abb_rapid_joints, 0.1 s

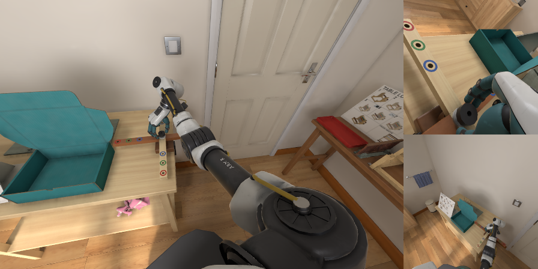R joints 63 13 48 46 -110 -86, 603 -253 106, 0 0 -100, 0 100 0, 39, tips 15 20 124, 23 74 126, 6 73 126, -10 40 66, -22 39 59. Torso joints 319. Base. Head -40 42. Camera 85 -57 622, 53 -47 -70, -64 -77 4
MoveAbsJ [63.0,13.0,48.4,46.0,-110.4,-85.7], vmax, fine, tool0;
g_MoveTo 38.7;
Set_thumb [14.9,19.8,124.5];
Set_index [23.4,73.7,125.9];
Set_middle [5.8,73.4,125.7];
Set_ring [-9.9,39.9,65.8];
Set_little [-21.5,38.9,59.3];
Set_torso [318.6];
Set_base [0.0,0.0,0.0];
Set_head [-39.9,42.0];

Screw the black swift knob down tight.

MoveAbsJ [63.0,13.0,48.5,45.9,-110.3,-85.4], vmax, fine, tool0;
g_MoveTo 28.9;
Set_thumb [14.9,24.8,124.5];
Set_index [23.4,66.7,125.9];
Set_middle [5.8,67.4,125.7];
Set_ring [-9.9,39.8,65.8];
Set_little [-21.3,38.8,59.3];
